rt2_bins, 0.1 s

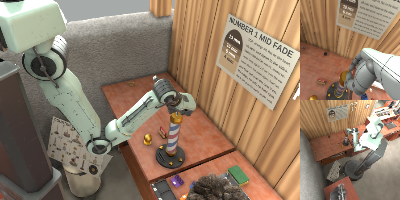R 469 -293 1088, 20 24 -95, 77 -63 0, 1, tips 23 40 128, 24 68 131, 8 52 81, -13 50 72. Base. Camera -323 -575 1836, 68 37 -64, 51 -86 5

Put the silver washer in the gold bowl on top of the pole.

0 128 128 124 128 128 128 254 128 128 128 128 128 128 128 128 128 128 128 128 128 128 128
